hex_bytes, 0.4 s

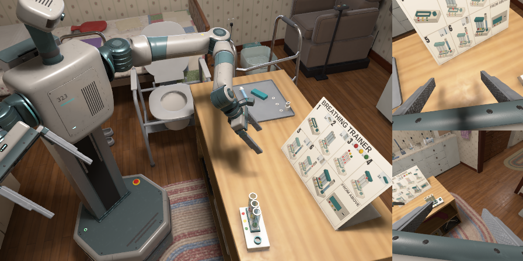R -328 529 378, 75 62 -24, -49 28 -82, 128. L 198 871 819, 57 82 -8, -14 0 -99, 118. Base. Camera 1780, -5 70 71, 100 7 0

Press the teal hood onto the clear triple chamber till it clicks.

7FE7FF7FB8008008000007DD30D8C2953802619131800800800
